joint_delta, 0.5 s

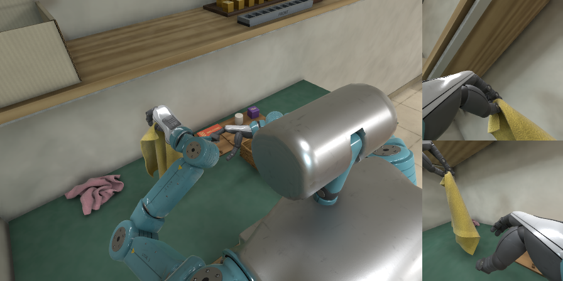R joints 72 54 -73 109 85 -20 42, 529 -72 143, -8 79 -60, 94 26 21, 70, tips 15 4 124, 21 89 125, 4 89 125. L joints 69 18 -50 127 -20 -102 48, 570 122 339, 79 16 -59, -58 -11 -81, 0, tips 14 -36 125, 26 -49 125, 4 -50 126. Torso joints 251. Base. Camera -37 298 794, 64 -38 -66, -55 -83 -6

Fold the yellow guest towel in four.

R511493506511462485550501t500499500i500500500m500500500 L538453461438410468505500t503476491i494514494m500508496
